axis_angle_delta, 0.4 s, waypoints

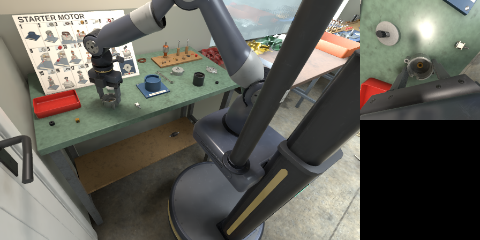R 416 418 880, 0 0 -100, -70 -71 0, 63. Base. Camera -227 519 1353, 59 -43 -69, -51 -85 9

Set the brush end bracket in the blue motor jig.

position: 0.3 -1.7 2.5; rotation: -0.01 0.01 1.00 7.8; gripper: 5.6
